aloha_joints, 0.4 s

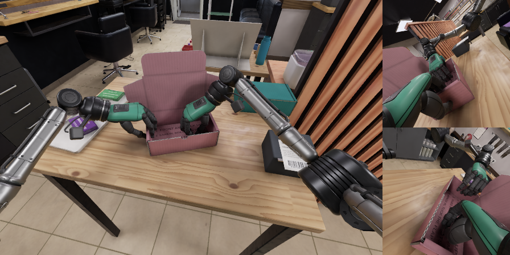R joints 62 21 -39 72 77 -90 -62, 559 -71 15, -1 -1 -100, -10 100 -1, 0, tips 15 42 121, 20 54 123, 4 57 123, -12 61 121, -28 63 109. L joints 46 30 -26 87 91 -74 -58, 547 78 44, 6 -39 -92, -14 91 -39, 5, tips 16 -33 123, 24 -53 125, 4 -54 125, -12 -56 122, -27 -63 109. Torso joints 202. Base. Head -6 34. Camera 161 -9 433, 72 -9 -69, -10 -99 2
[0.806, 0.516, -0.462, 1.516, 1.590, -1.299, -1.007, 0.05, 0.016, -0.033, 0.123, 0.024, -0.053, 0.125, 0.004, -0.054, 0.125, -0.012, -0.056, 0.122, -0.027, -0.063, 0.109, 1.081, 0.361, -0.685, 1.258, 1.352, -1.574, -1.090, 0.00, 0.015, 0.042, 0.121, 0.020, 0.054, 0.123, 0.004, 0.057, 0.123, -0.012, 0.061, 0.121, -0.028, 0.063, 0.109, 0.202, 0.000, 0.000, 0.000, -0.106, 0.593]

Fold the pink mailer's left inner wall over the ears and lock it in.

[0.812, 0.512, -0.463, 1.503, 1.592, -1.301, -1.010, 0.00, 0.018, -0.064, 0.109, 0.020, -0.036, 0.117, 0.005, -0.043, 0.119, -0.012, -0.049, 0.119, -0.027, -0.061, 0.109, 1.070, 0.357, -0.694, 1.232, 1.343, -1.562, -1.111, 0.08, 0.015, 0.037, 0.123, 0.021, 0.058, 0.124, 0.004, 0.059, 0.125, -0.012, 0.061, 0.121, -0.028, 0.063, 0.109, 0.201, 0.000, 0.000, 0.000, -0.106, 0.593]
